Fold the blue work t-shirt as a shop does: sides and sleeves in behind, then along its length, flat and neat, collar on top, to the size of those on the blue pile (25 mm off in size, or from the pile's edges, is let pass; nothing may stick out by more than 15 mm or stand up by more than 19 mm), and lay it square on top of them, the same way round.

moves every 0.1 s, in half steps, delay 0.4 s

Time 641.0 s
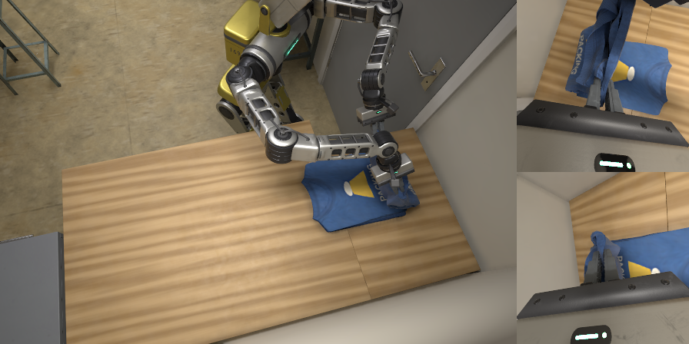C567 R618748340547581465413538469007e520702358 L608748386530578445406516471010e614705485

R470532491501502506500 L468530492499502507500
R471530493501502506500 L471532493499504507500
R472530495501502508500 L473530494498504505500
R473530494501500506500 L472530495498502505500
R473530494501500506500 L471528493498502505500
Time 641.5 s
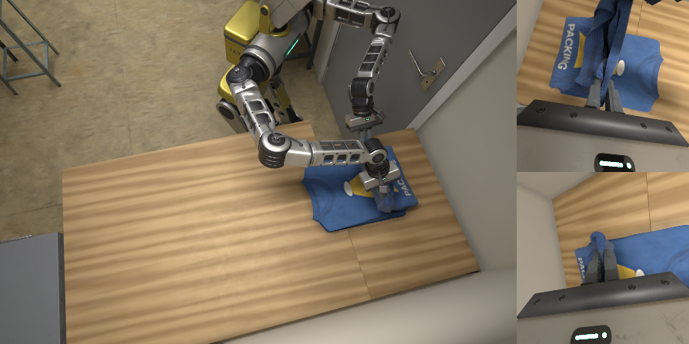C567 R609757338541584464410532470007e515705355 L599757384524579444404510473010e613710481

R473530492501502506500 L473528492499502507500
R475528493501502506500 L473528494499502507500
R475526493501502506500 L475526493498502505500
R476524495e488500497 L475526493498502505500
R478526494500500504500 L476524495498502505500
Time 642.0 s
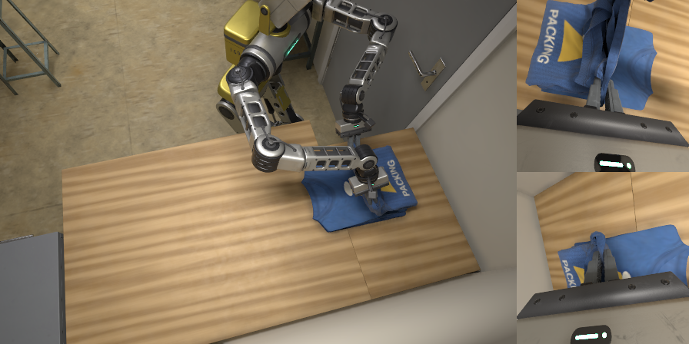C567 R602765336536586465408526471007e511707353 L591765382519580443403505475010e612716478

R478524494500500504500 L479524496498502505500
R478524494500502504500 L478524494498502505500
R481522495500502504500 L478522494500502504500
R481522495500500504500 L479520496500502504500
R481520495500500504500 L483520496498502505500
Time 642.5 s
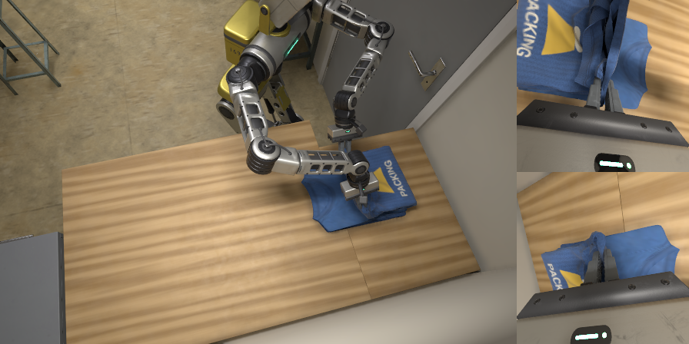C567 R595773334531588465407522472007e507709352 L584773380514580441403499476010e611721475

R483518496500502504500 L483520496
R485518496 L483518496499502503500
R485518496502500504500 L483516496500502504500
R485518496502500504500 L485516496
R486514497 L488514497499502503500
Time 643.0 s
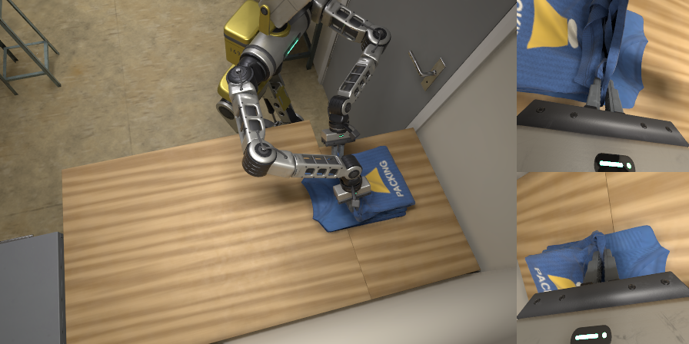C567 R590779333528589464406518473007e505711351 L579779379510579440403496478010e609726473

R491508500 L493508499
L496502500499500503500
hold
hold
hold
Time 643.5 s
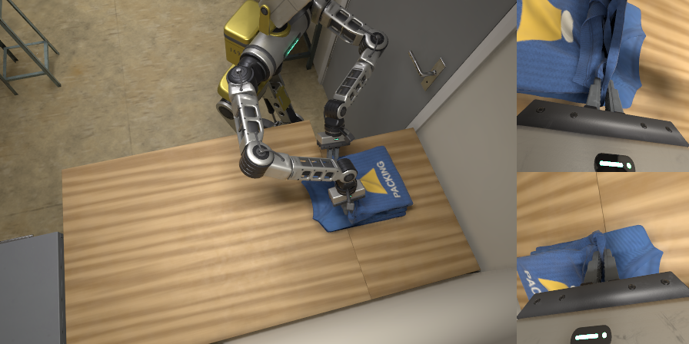C567 R586783332526590465405517473007e503713351 L576783378508579440402494479010e608728472

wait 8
R497502499 L497502499
R495502498501500502500 L496504500
R492504497502502504500 L493506499
R489504496 L490506498501500502500
R489506496501500502500 L488508499
R488506497502500504500 L488508499501502502500
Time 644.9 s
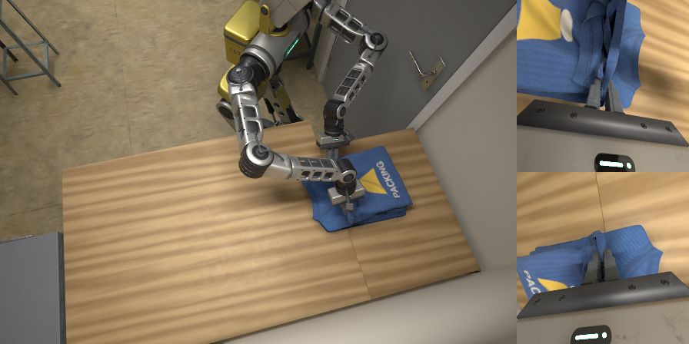C567 R586783332526590465405517473007e503713351 L575783378508579440403493478010e608729472

R488506497 L490508498
R489506496502500504500 L490506498501500502500
R489506496 L488506499
R489506496501502502500 L488506499503500501500
R490506498501502502500 L490506498
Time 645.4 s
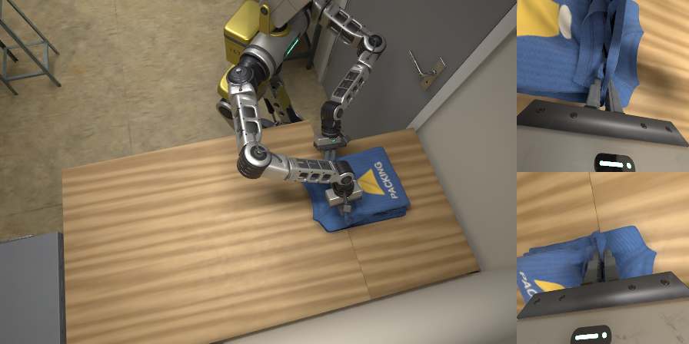C567 R583784331524591466405515474007e501713350 L572785377507580440402493479010e606730471

R492504497 L493506499
R495502498501500502500
L497504499
hold
hold
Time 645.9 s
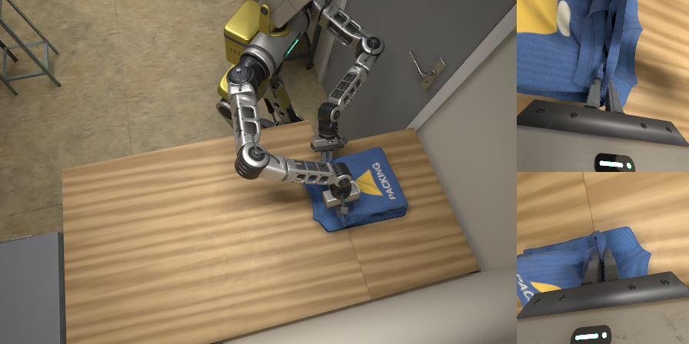C567 R581786331522592467404514474008e500714350 L570786377508581441403494478010e605730469

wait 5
L497502499499502503507
R496500500500500500509 L495502498501500502510
R493500499 L495500498500500500505
R492498497501500502510 L495498498500500500507
R492496497 L493498499
R490496498500500500512 L490498498500500500512
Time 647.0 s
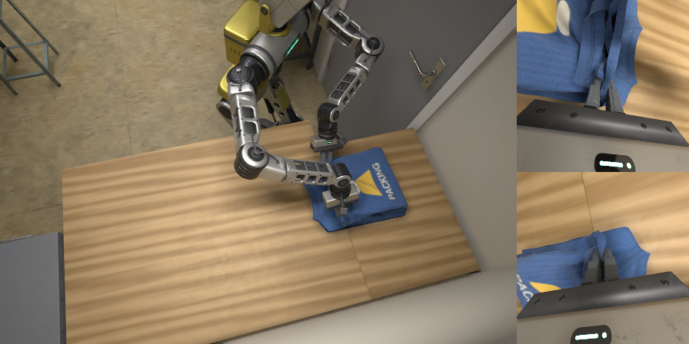C567 R581786331522592467404514474008e499714350 L570786377507580441402493479011e605731469

R486498497 L488496497
R485498496500500500513 L485496496500500500513e491492489
R482496495 L482496495
R478496494500500500508 L478496494500500500508
R479496496 L478496494
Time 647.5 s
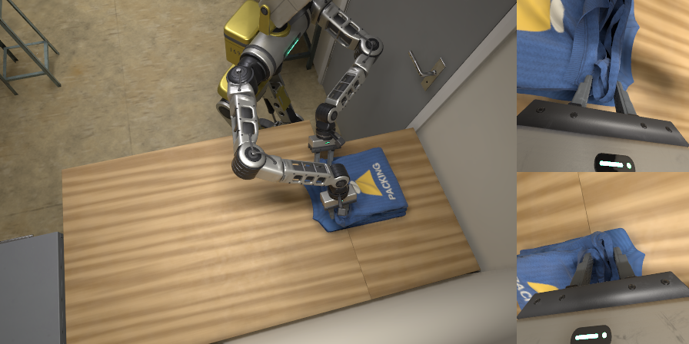C567 R578785330522592467404513474039e496714350 L567786376507581441402493479039e603730467

R481494497500500500503 L481494495
R486486497 L486486497499500503500
R488478499502500499500 L489478500500502504504
R491466504504500498500 L489468505498502505500
R490460507505498498500e477484503 L490458507499502507500
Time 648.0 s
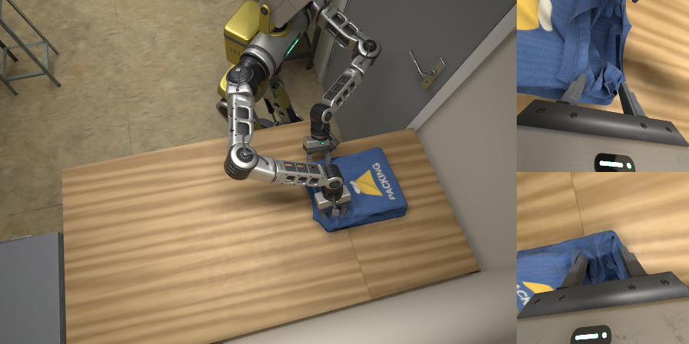C567 R573784329522592467404514474060e492714350 L562785375507581441403493479060e601729465

R492456508 L492456508499502507500
R494456507504500498503 L494456507498502505500
R497460508 L499460507
R501464508 L501462508
R506466508 L503464507
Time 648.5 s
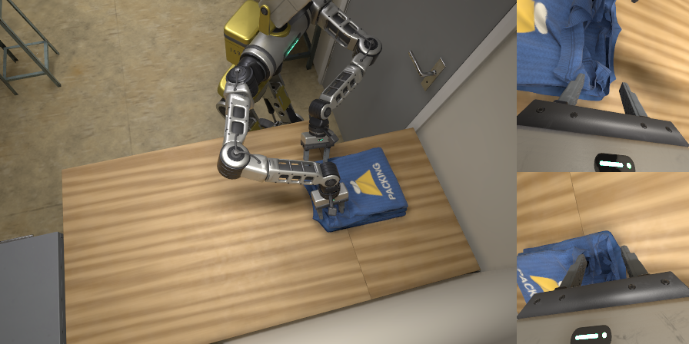C567 R570777329523592470405515474063e486712350 L559778375503580441403489480064e601727465

R508466508 L508468508
R510468509 L510470509
R510472509 L510472509
R509476507 L509474507
R509480507 L509480507
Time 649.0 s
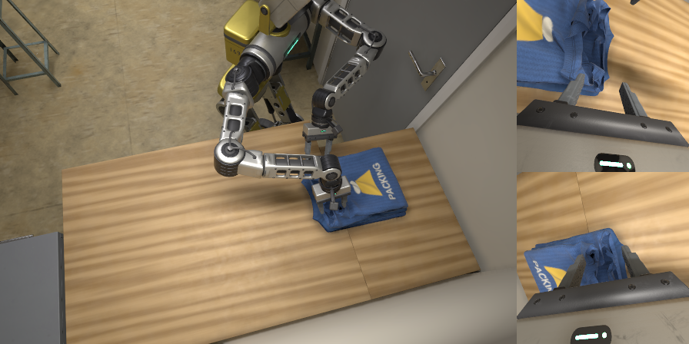C567 R569766331524593471405516474066e484710351 L559767378501580440403487481064e604722467

R506488504 L506488504
hold
hold
hold
R494502501500492500500 L511502495502494504503
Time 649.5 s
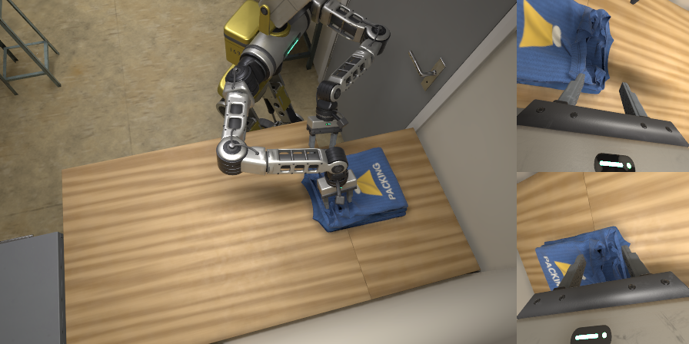C567 R572758334524593471405516474066e487707351 L562759380501580440403487481064e606718470

R487502499501484502504 L522502490505488507507
R482502499500480504500 L529502487507484510500
R480502500500476504503 L535502485507482510504
R476502500500472504500 L541504484507480510500
R473502499502470504504 L544502481507478512505
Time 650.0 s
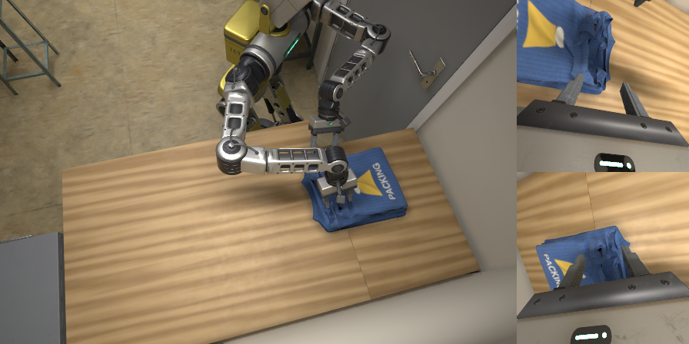C567 R571759334525593472406516470066e486707351 L563759379501581441404485478071e606718469

R471504499502468504500 L546502480508474514500
R471504499500468504503 L548502479507474512504
R471504499500468504500 L546504480507474510500
R474504500499470503503 L544502481507476510504
R476504500498472501500 L540502482508478509500
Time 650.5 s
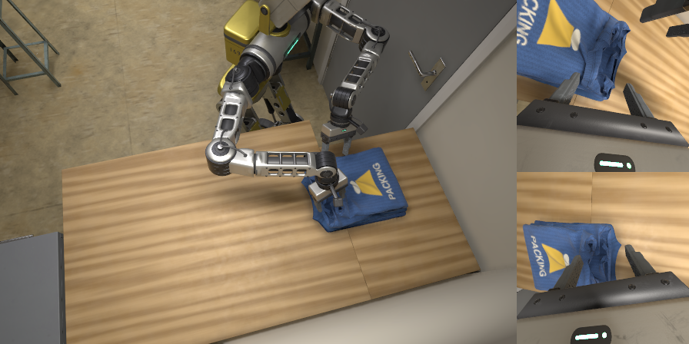C567 R564759333528594480417513445077e477711351 L575760374503585448413476456080e604719468

R478502499500474500500 L538502483508478508500
R480502500501478502500 L533500486504482505500
R485502500501482502500 L526500489502486505500
R493502499500490500500 L515500494502492504500
R497500499500496500503 L504502498500496500503
